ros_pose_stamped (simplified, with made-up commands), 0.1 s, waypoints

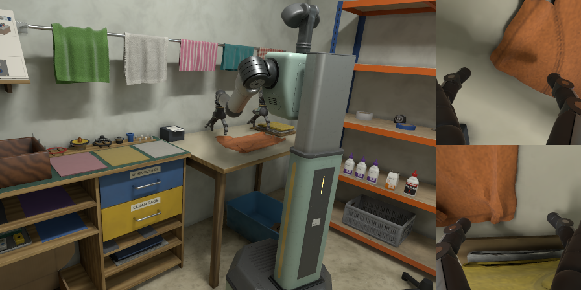R 721 -297 818, 0 0 -100, 95 30 0, 106, tips 0 -62 145, 23 101 131, 0 61 147, -23 103 129. L 696 58 816, 0 0 -100, -95 -31 0, 106, tips 0 64 145, 23 -101 131, 0 -59 147, -23 -102 130. Base. Camera -973 927 1286, 85 -44 -29, -45 -89 6
right_pose: {position: {x: 0.7205, y: -0.2970, z: 0.8184}, orientation: {x: -0.590, y: -0.807, z: -0.003, w: 0.000}}
right_gripper: {position: 0.1057}
right_thumb: {thumb_x: 0.0000, thumb_y: -0.0624, thumb_z: 0.1451}
right_index: {index_x: 0.0230, index_y: 0.1009, index_z: 0.1308}
right_middle: {middle_x: 0.0000, middle_y: 0.0610, middle_z: 0.1470}
right_ring: {ring_x: -0.0230, ring_y: 0.1025, ring_z: 0.1290}
left_pose: {position: {x: 0.6955, y: 0.0582, z: 0.8158}, orientation: {x: 0.809, y: -0.587, z: -0.002, w: 0.000}}
left_gripper: {position: 0.1059}
left_thumb: {thumb_x: 0.0000, thumb_y: 0.0642, thumb_z: 0.1452}
left_index: {index_x: 0.0230, index_y: -0.1012, index_z: 0.1305}
left_middle: {middle_x: 0.0000, middle_y: -0.0594, middle_z: 0.1466}
left_ring: {ring_x: -0.0230, ring_y: -0.1016, ring_z: 0.1302}
base: {forward: 0.0000, left: 0.0000, turn_left: 0.000}

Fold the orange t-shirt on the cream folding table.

right_pose: {position: {x: 0.7205, y: -0.2970, z: 0.8164}, orientation: {x: -0.591, y: -0.807, z: -0.006, w: -0.002}}
right_gripper: {position: 0.0983}
right_thumb: {thumb_x: 0.0000, thumb_y: -0.0574, thumb_z: 0.1451}
right_index: {index_x: 0.0230, index_y: 0.1027, index_z: 0.1282}
right_middle: {middle_x: 0.0000, middle_y: 0.0570, middle_z: 0.1470}
right_ring: {ring_x: -0.0230, ring_y: 0.1031, ring_z: 0.1295}
left_pose: {position: {x: 0.6955, y: 0.0582, z: 0.8138}, orientation: {x: 0.809, y: -0.587, z: -0.002, w: 0.000}}
left_gripper: {position: 0.0966}
left_thumb: {thumb_x: 0.0000, thumb_y: 0.0582, thumb_z: 0.1452}
left_index: {index_x: 0.0230, index_y: -0.1028, index_z: 0.1298}
left_middle: {middle_x: 0.0000, middle_y: -0.0545, middle_z: 0.1466}
left_ring: {ring_x: -0.0230, ring_y: -0.1031, ring_z: 0.1295}
base: {forward: -0.0007, left: -0.0006, turn_left: 0.000}
